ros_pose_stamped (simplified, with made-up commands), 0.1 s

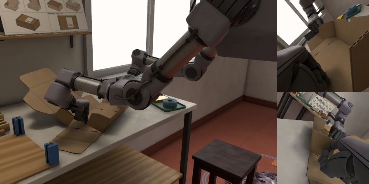R 538 -211 29, 3 29 -96, 10 95 30, 0, tips 33 78 94, 26 108 122, 5 40 64, -11 37 58, -27 37 54. L 583 57 14, 4 -26 -97, -10 96 -26, 0, tips 21 -44 80, 20 -46 124, 5 -43 75, -11 -40 66, -27 -37 60. Base. Camera -42 866 472, 40 -86 -31, -90 -43 3
right_pose: {position: {x: 0.5379, y: -0.2114, z: 0.0294}, orientation: {x: 0.050, y: 0.987, z: 0.149, w: 0.007}}
right_gripper: {position: 0.0000}
right_thumb: {thumb_x: 0.0327, thumb_y: 0.0782, thumb_z: 0.0943}
right_index: {index_x: 0.0263, index_y: 0.1081, index_z: 0.1218}
right_middle: {middle_x: 0.0050, middle_y: 0.0404, middle_z: 0.0642}
right_ring: {ring_x: -0.0112, ring_y: 0.0373, ring_z: 0.0582}
right_little: {little_x: -0.0269, little_y: 0.0366, little_z: 0.0544}
left_pose: {position: {x: 0.5834, y: 0.0568, z: 0.0144}, orientation: {x: -0.052, y: 0.990, z: -0.131, w: 0.015}}
left_gripper: {position: 0.0000}
left_thumb: {thumb_x: 0.0208, thumb_y: -0.0438, thumb_z: 0.0804}
left_index: {index_x: 0.0203, index_y: -0.0464, index_z: 0.1241}
left_middle: {middle_x: 0.0050, middle_y: -0.0433, middle_z: 0.0745}
left_ring: {ring_x: -0.0113, ring_y: -0.0403, ring_z: 0.0660}
left_little: {little_x: -0.0270, little_y: -0.0374, little_z: 0.0600}
base: {forward: 0.0000, left: 0.0000, turn_left: 0.000}

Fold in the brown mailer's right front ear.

right_pose: {position: {x: 0.5395, y: -0.1969, z: 0.0287}, orientation: {x: 0.008, y: 0.989, z: 0.149, w: -0.001}}
right_thumb: {thumb_x: 0.0325, thumb_y: 0.0785, thumb_z: 0.0940}
right_index: {index_x: 0.0263, index_y: 0.1108, index_z: 0.1209}
right_middle: {middle_x: 0.0050, middle_y: 0.0404, middle_z: 0.0638}
right_ring: {ring_x: -0.0113, ring_y: 0.0377, ring_z: 0.0587}
right_little: {little_x: -0.0269, little_y: 0.0366, little_z: 0.0543}
left_pose: {position: {x: 0.5731, y: 0.0551, z: -0.0039}, orientation: {x: -0.053, y: 0.990, z: -0.127, w: 0.010}}
left_thumb: {thumb_x: 0.0208, thumb_y: -0.0447, thumb_z: 0.0809}
left_index: {index_x: 0.0213, index_y: -0.0555, index_z: 0.1269}
left_middle: {middle_x: 0.0050, middle_y: -0.0432, middle_z: 0.0744}
left_ring: {ring_x: -0.0113, ring_y: -0.0403, ring_z: 0.0659}
left_little: {little_x: -0.0269, little_y: -0.0374, little_z: 0.0599}
